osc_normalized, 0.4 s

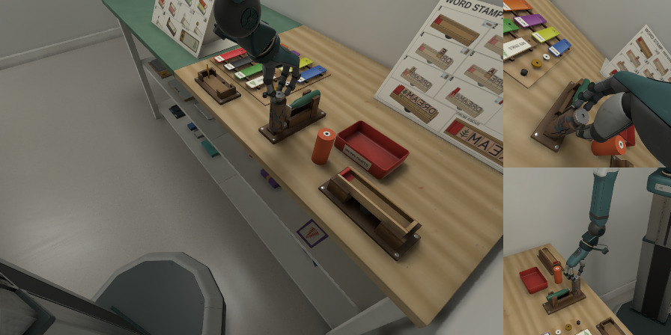R 538 -233 131, 0 0 -100, 89 -46 0, 25, tips 6 26 124, 32 62 125, 12 71 126. Base. Camera 44 -433 502, 55 31 -78, 48 -88 -1

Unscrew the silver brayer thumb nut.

[0.000, 0.000, 0.000, 0.000, 0.000, 0.000, 0.49, 0.079, 0.028, -0.001, -0.072, 0.022, -0.003, -0.065, -0.053, -0.002, 0.000, 0.000, 0.000]
